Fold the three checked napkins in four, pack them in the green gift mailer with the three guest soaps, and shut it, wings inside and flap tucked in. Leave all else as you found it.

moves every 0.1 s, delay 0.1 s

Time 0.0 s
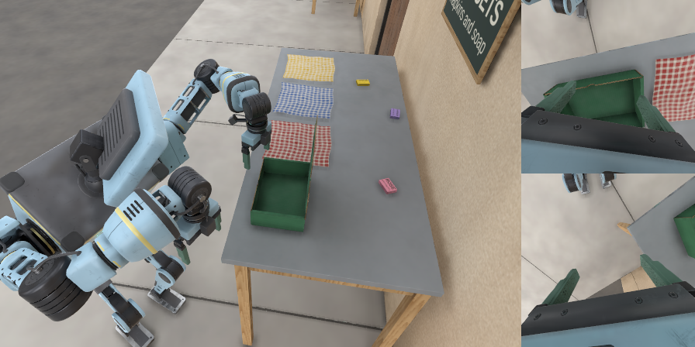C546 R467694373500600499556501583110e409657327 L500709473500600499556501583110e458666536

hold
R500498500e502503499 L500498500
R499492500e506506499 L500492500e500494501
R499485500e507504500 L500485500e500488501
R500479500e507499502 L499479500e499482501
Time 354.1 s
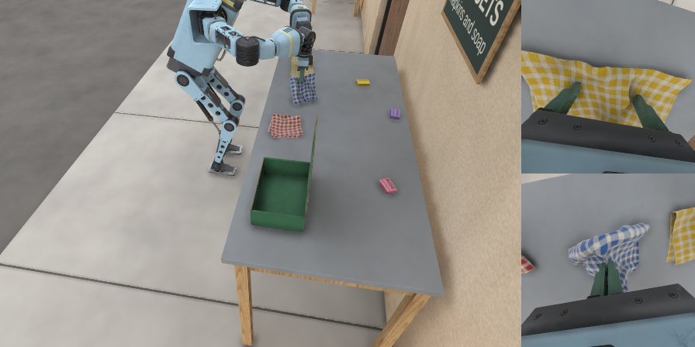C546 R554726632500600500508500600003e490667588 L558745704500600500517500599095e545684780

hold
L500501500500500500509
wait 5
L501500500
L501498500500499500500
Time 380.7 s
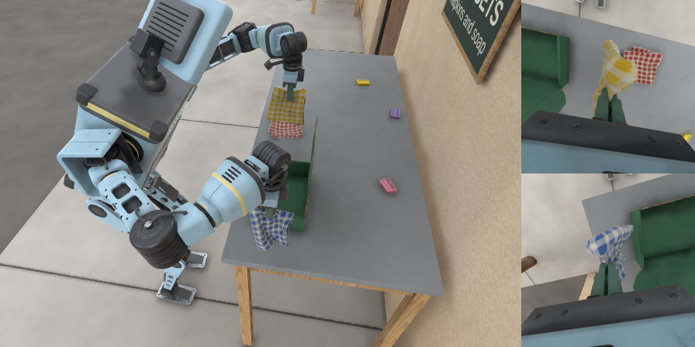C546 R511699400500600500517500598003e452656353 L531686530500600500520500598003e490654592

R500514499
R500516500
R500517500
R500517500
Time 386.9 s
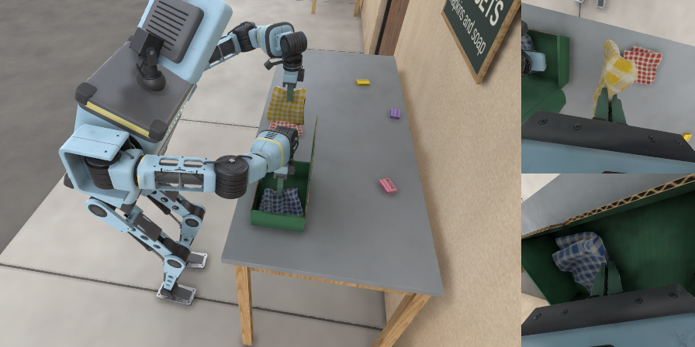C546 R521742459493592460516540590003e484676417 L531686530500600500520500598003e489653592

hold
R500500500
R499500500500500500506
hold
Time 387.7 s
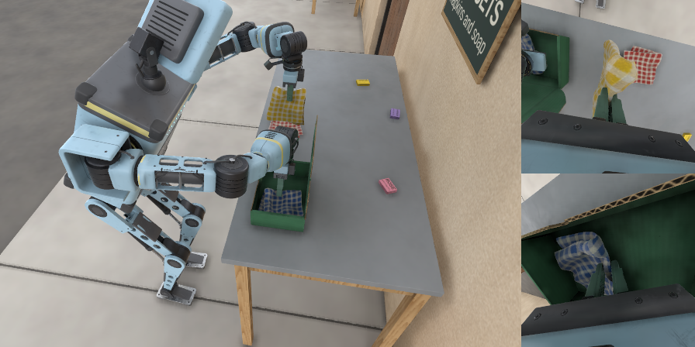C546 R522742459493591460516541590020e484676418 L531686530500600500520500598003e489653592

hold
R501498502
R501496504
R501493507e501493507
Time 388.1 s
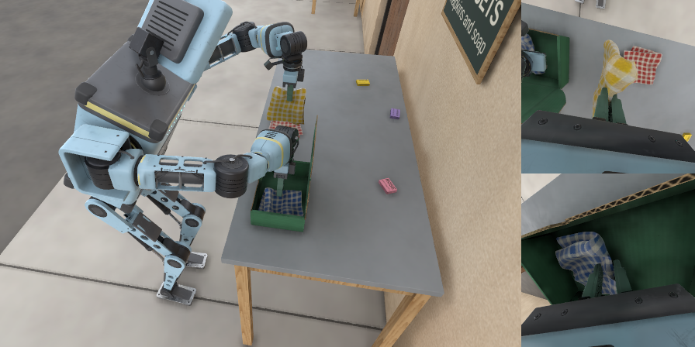C546 R522742459493591460516541590020e484675418 L531686530500600500520500598003e489653592

R501492509500500500503
R501491507
R501489505501500500505
R501487503503500500500
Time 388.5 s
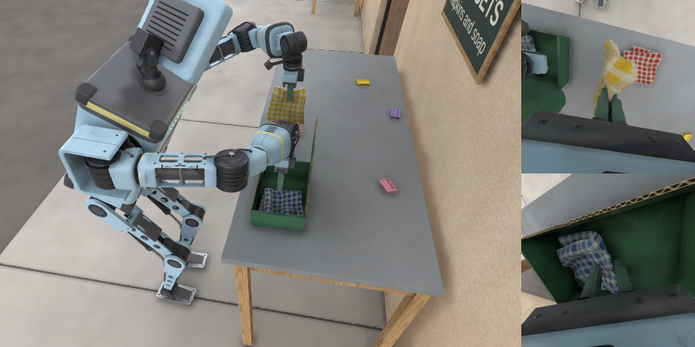C546 R522738462493591460516541590026e484673421 L531686530500600500520500598003e489654592

R500486502506500499500
R499484500507500499500
R499482499508500499504
R498481499508500498500
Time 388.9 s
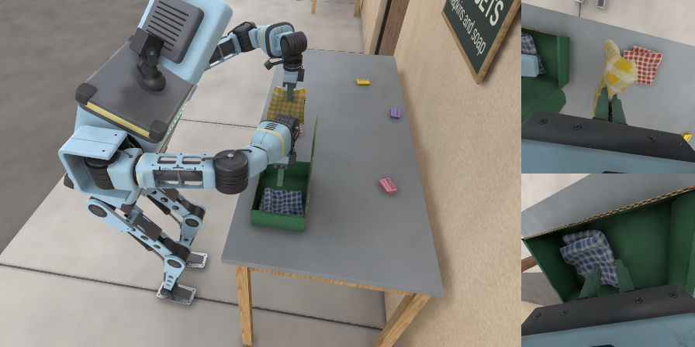C546 R522731463494595468516532593030e484670417 L531686530500600500520500598003e489653592

R498482499507500498500
R498483498506500499500
R498484496505500500503
R498485494505500499500e497491483
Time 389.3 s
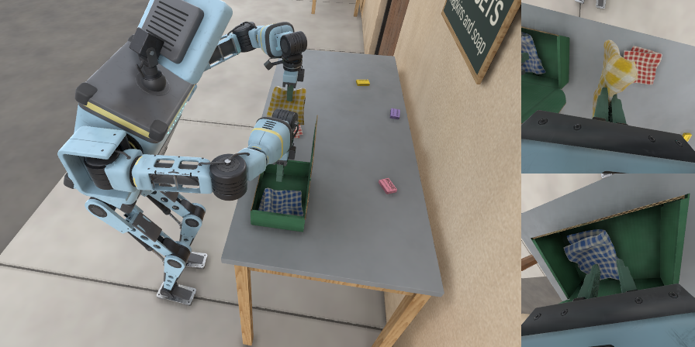C546 R521723462497598478517522596033e484667409 L531686530500600500520500598003e489654592

R497485493505500499500e497491483
R497485491505500499500e496493481
R497486489505500500503
R496486487506500500500
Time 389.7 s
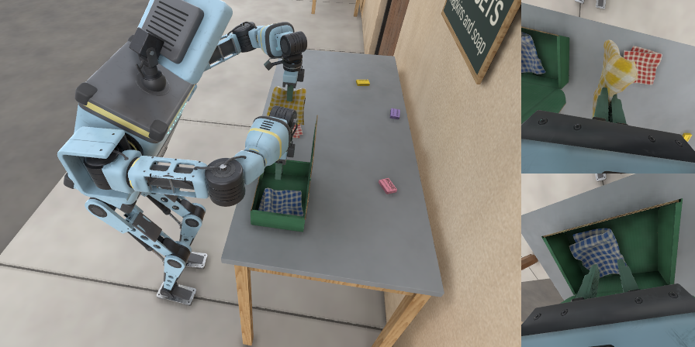C546 R520717459498599486517514598036e482663401 L531686530500600500520500598003e489654592

R496486485506500499500
R495487484505500499500
R495487484505500499504
R495487482505500499500
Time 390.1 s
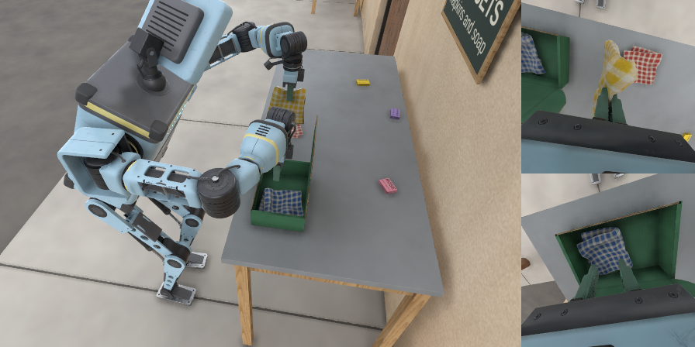C546 R518711452499600495517505598040e479662390 L531686530500600500520500598003e489654592

R496488482504500499500
R497493489503500500500
hold
hold
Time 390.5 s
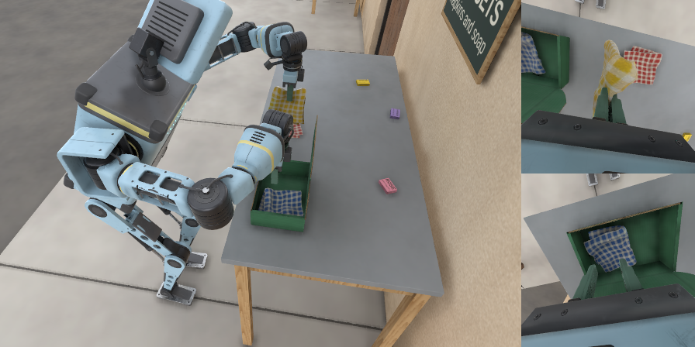C546 R517706446500600501517499599040e475661382 L531686530500600500520500598003e489654592

hold
hold
hold
hold
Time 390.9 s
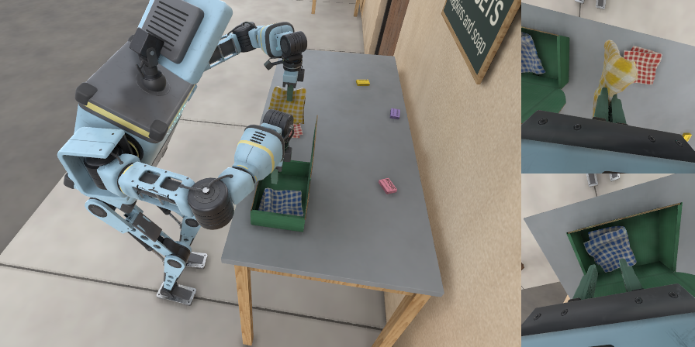C546 R517707446500600500517500599040e475661382 L531686530500600500520500598003e489654592

hold
hold
hold
hold
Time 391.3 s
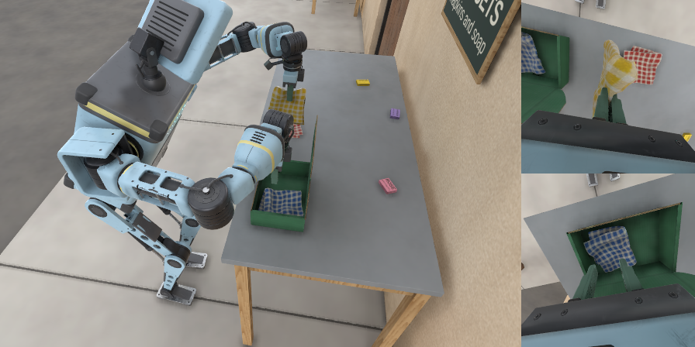C546 R517707446500600500517500599040e475661382 L531686530500600500520500598003e490654592

hold
R500500498 L500502498
R499500496 L500505496
R498500492 L501510493
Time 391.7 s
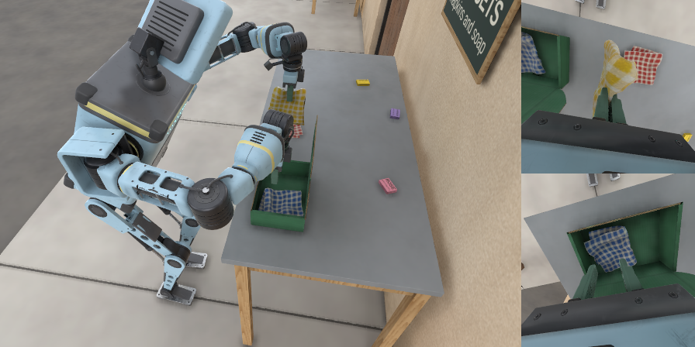C546 R517707446500600500517500599040e475661381 L531687529500600500520500598003e490654591

R497499488501500500500 L501514490500499500500
R496499485 L501517487
R495499484502500499500e491498485 L501519485500499500500
R495499483 L501519485
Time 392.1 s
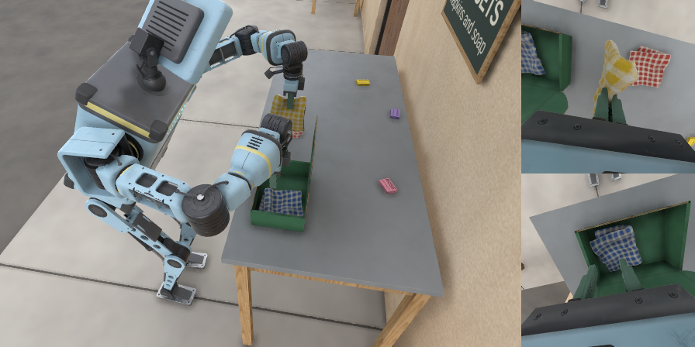C546 R515706440500600502517498598040e473662377 L531693525500600500519500598003e492656589

R496499483501500500500 L501518485500499500500
R496499484502500500500 L500519486
R496499484 L500518487
R495499483501500500500 L500518487
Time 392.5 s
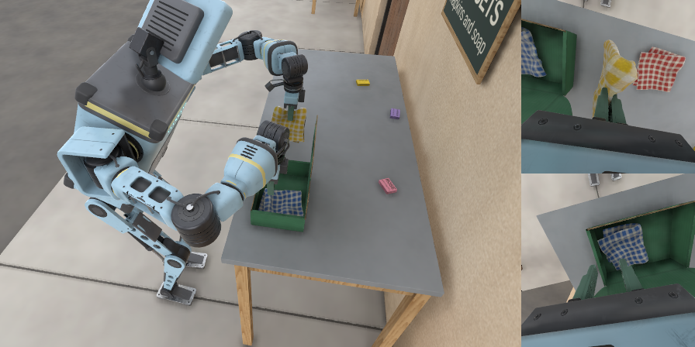C546 R513706433501600504517496598040e468662370 L532702518500600500517500598003e494659585

R495499483501500500500 L500518487
R495499483502500500500 L500517487
R495499484502500500500 L500516487
R496499484 L499515487e504504493
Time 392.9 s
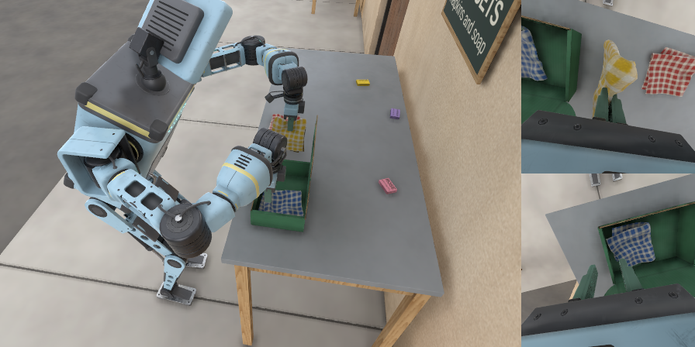C546 R511705425501600507517493598040e463663363 L532709512500600500517500598003e497663582

R496499483501500500500e488498488 L498513487e504502492
R496498483502500500500 L498510488501500499500
R496498484502500499500 L498508487502500499500
R495500483 L497507487504500500500
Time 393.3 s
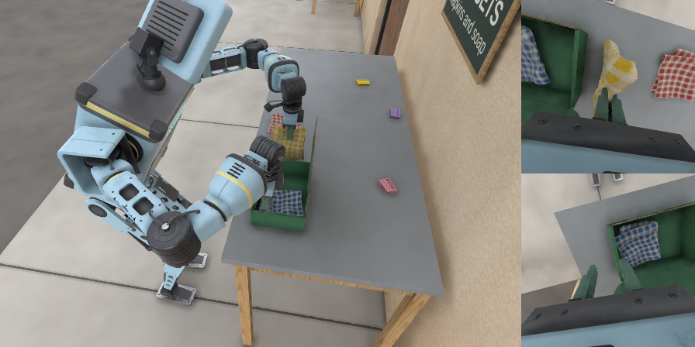C546 R509705418501600509517491598040e458663358 L531715507501600501517499598003e499664578

R495499483501500500500 L498506486504500500500
R495499483502500500500 L498505486504500499500
R495499484 L497505486504500499500
R495499484501500500500 L497505487504500499500
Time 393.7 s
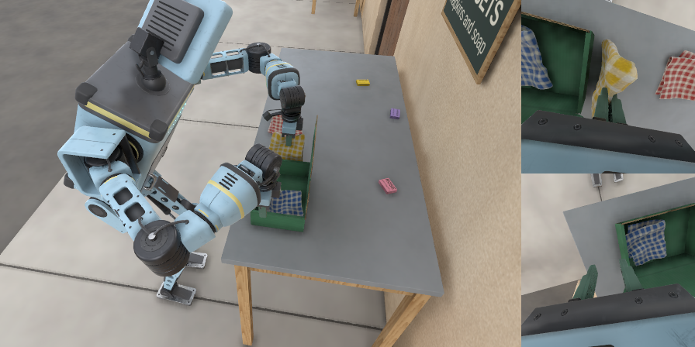C546 R507704410502599511517488598040e452664352 L530717501501600508517492598003e502665570

R496499483501500500500 L498505487504500499500
R496499483501500500500 L498504487504500499500
R496499483502500500500 L498504488504500499500
R495499483 L498504488505500499500
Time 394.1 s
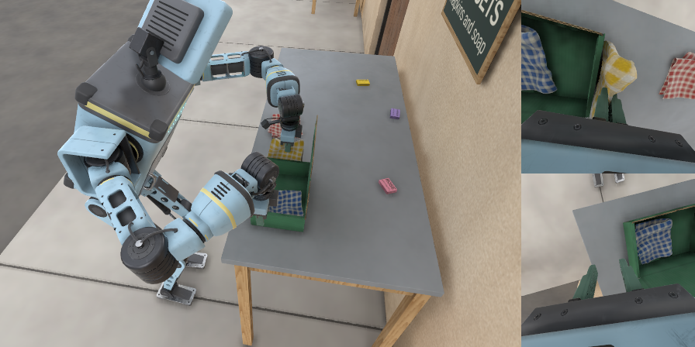C546 R505704403502599513517487598040e446665348 L529719495503599514517486598003e504665562

R495499484501500499500 L497504488505500499500
R496499484501500499500 L498503488504500499500e503496482
R496498484502500500500e485498492 L498503489504500500500
R496498485 L498502490504500500500
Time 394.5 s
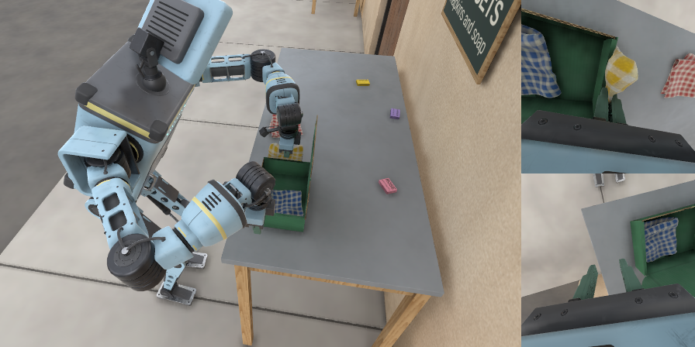C546 R503704396503599516517484597040e440665345 L528721490504598520517479596003e506665554

R497499487501500500500 L498502491504500499500
R497501491 L499502494
R498500495 L500501497501500500500
R499499498 L500500499
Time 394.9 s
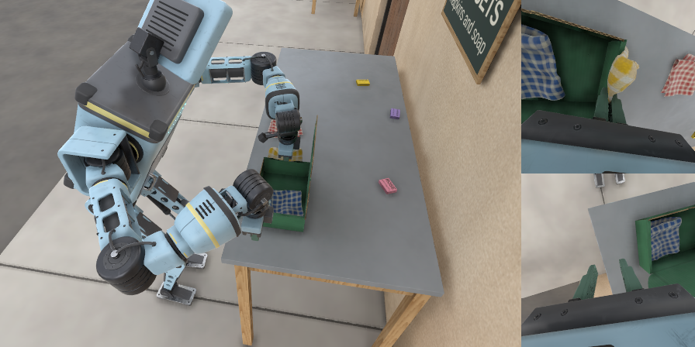C546 R502703391503598517517483597040e436665343 L528722486504597525516475595003e507664548

hold
hold
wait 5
L500500498501500500500
L500501496
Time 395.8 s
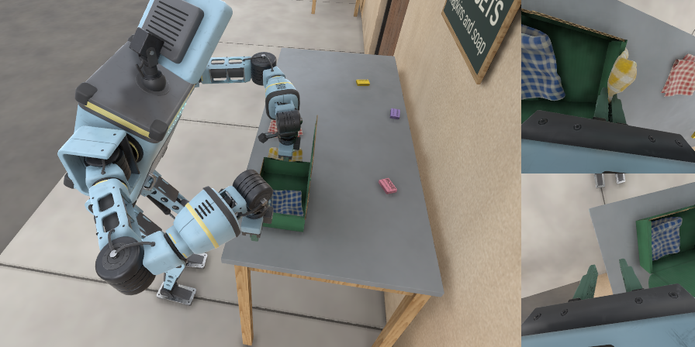C546 R502703390503599517517483597040e435665342 L527722486504597525516474595003e507664547

L499501492502500499500
L498501488503500499500
L498502486504500499500
L499504485504500499500
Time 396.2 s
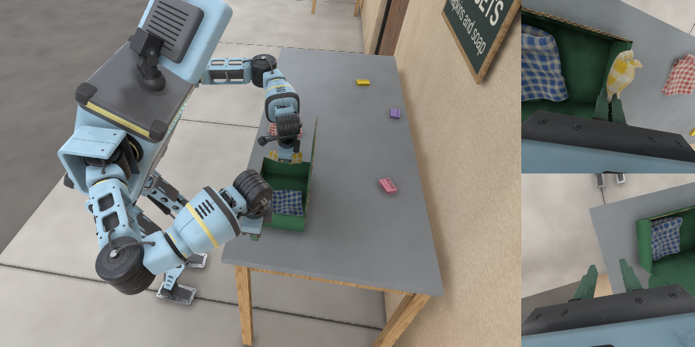C546 R502703390503599517517483597040e435665342 L527722483505596528516471594003e507664543

L499504484504501499500
L498504485503501500500
L497505485503500500500
L498506486503500499500
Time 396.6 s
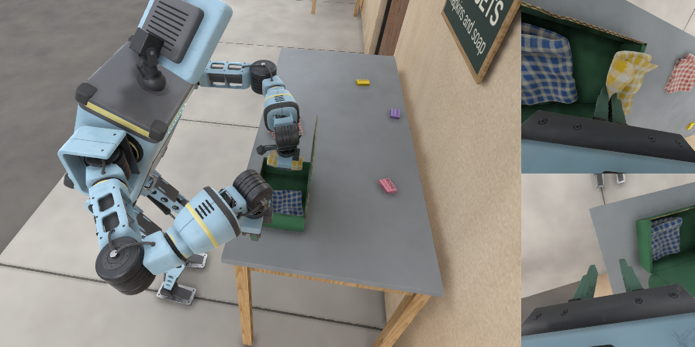C546 R502703390503599517517483597040e435665342 L527724476506594534516466593003e506665533

L498508486503500499500
L498509486
L498510487502500500500
L498510488502500499500
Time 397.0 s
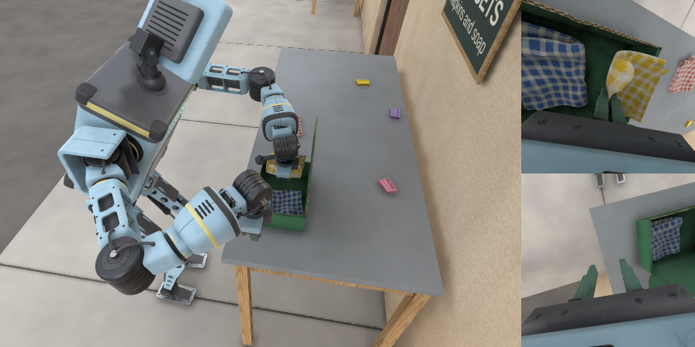C546 R502703390503599517517483597040e435665342 L526727470506593537516462591003e505668524

L498510489
L498509491501500500500
L499509492
L499508492
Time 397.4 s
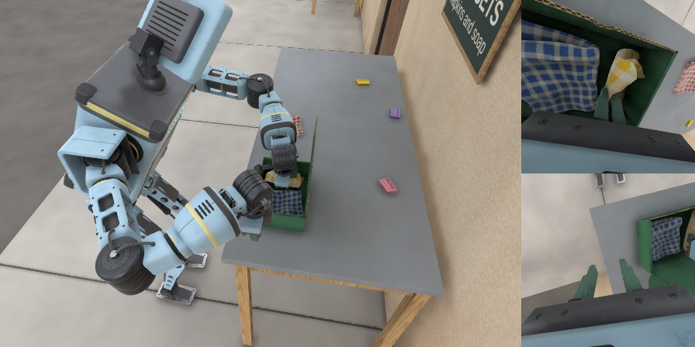C546 R502703390503599517517483597040e435665342 L525732465507592540516460590003e503670518

L499508493
L499508494
L499507495
L499507495e498500492
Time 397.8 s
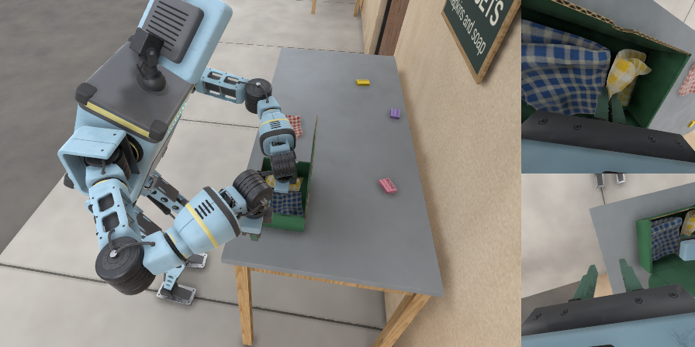C546 R502703390503599517517483597040e435665342 L524735462507591540516460590003e502673514

L499506496
R500500500 L500504497
L500503499
L500503500
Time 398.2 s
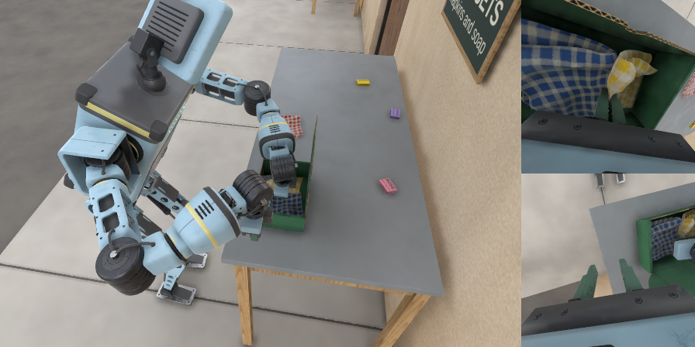C546 R502703390503599517517483597040e435665342 L524738460507592540516460590003e501673512

L500501500
hold
hold
L500500498
L499500497
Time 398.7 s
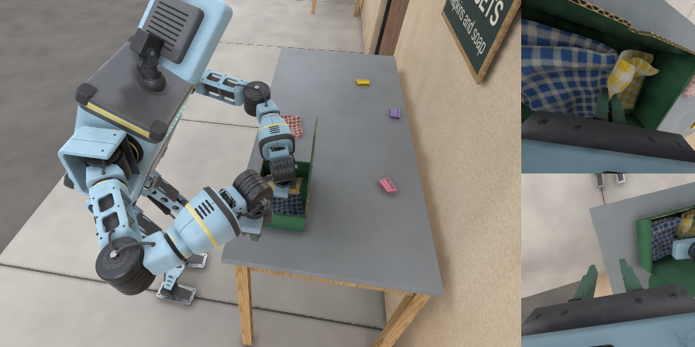C546 R502703390503599517517483597040e435665342 L524738460507592540516460590003e501674512

L499500496
L499500496500500500510
L499500495499500500508
L499499495498500500512
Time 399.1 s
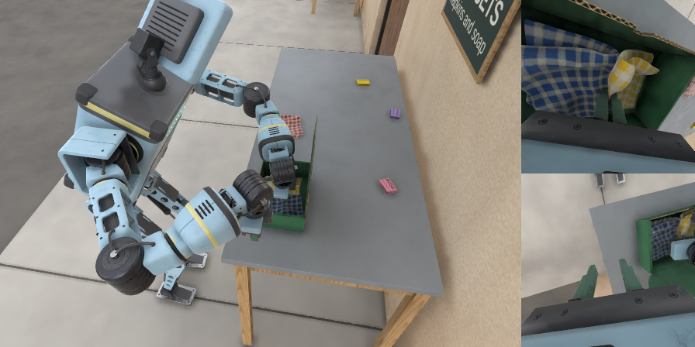C546 R502703390503599517517483597040e435665342 L524738458507592540516460590010e500674510

L500499496497500500500
L500498496496500501517
L499498496496500501500
L499497495497500501511
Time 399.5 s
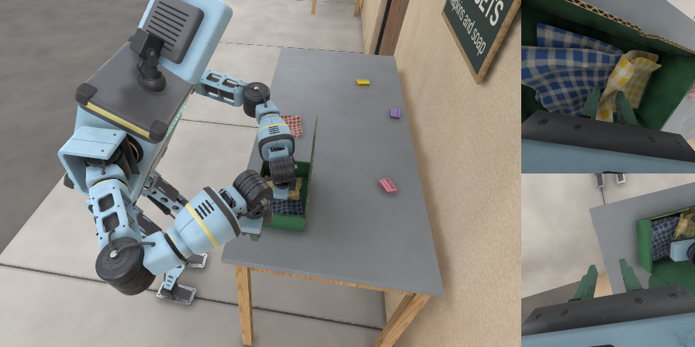C546 R502703390503599517517483597040e435665342 L523738456506593536516464592033e500674510

L499497494497500500500
L499498494497500500500
L499499493497500501500
L498499491496500501500
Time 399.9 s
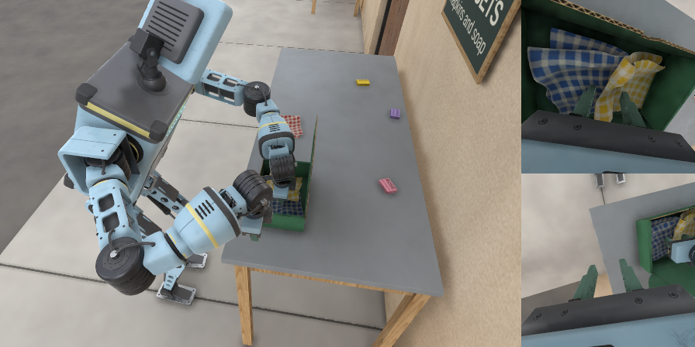C546 R502703390503599517517483597040e435665342 L523737454506595531516468594044e500674511

L498499489496500501500
L498499488497500500500
L498499487497500500500
L498499488497500501500
